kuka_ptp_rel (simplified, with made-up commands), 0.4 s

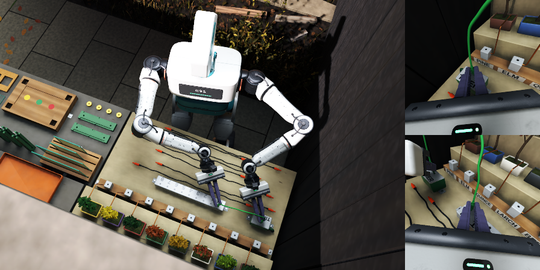R joints 91 2 -107 88 32 -55 87, 591 153 72, 73 38 -56, 46 -89 0, 11. L joints 97 53 -112 105 30 -71 99, 635 362 85, 74 38 -56, 46 -89 0, 11. Torso joints 301. Base. Camera 990 117 1793, -39 -5 -92, -15 99 2

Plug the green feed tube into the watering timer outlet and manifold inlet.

R: PTP_REL {A1 -0.61, A2 -0.09, A3 -0.19, A4 -0.27, A5 -0.63, A6 0.13, A7 0.21}
R: GRIP(0.0)
L: PTP_REL {A1 -0.64, A2 -0.07, A3 -0.12, A4 -0.27, A5 -0.58, A6 0.31, A7 0.43}
L: GRIP(0.2)
